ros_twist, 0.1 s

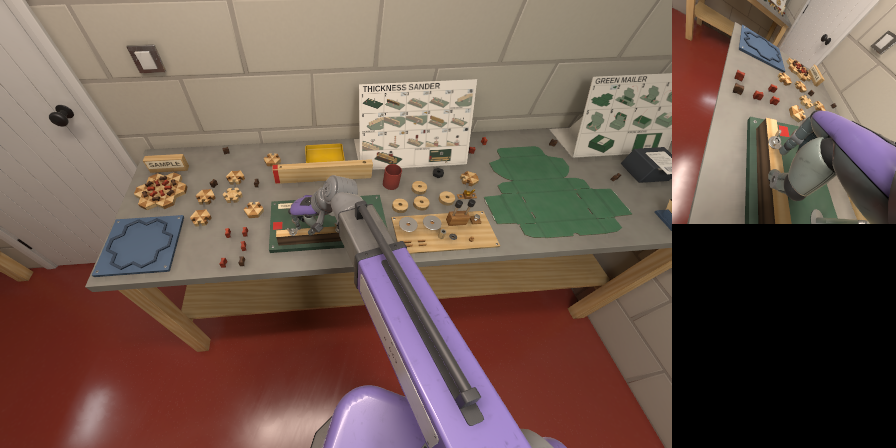R 508 466 91, -1 -1 -100, 16 99 -1, 10, tips 15 27 122, 15 66 123, 7 36 87, -9 31 78, -18 32 70. Base. Camera 27 198 829, 57 20 -80, 33 -94 0

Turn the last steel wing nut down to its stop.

twist: {linear: {x: -0.010, y: 0.001, z: 0.004}, angular: {x: 0.02, y: -0.02, z: -0.18}}
gripper: {position: 0.009}
thumb: {thumb_x: 0.000, thumb_y: 0.000, thumb_z: 0.000}
index: {index_x: -0.002, index_y: 0.011, index_z: -0.011}
middle: {middle_x: 0.000, middle_y: 0.000, middle_z: 0.000}
ring: {ring_x: 0.000, ring_y: 0.000, ring_z: 0.000}
little: {little_x: 0.000, little_y: 0.000, little_z: 0.000}
cmd_vel: {linear: {x: 0.000, y: 0.000}, angular: {z: 0.00}}
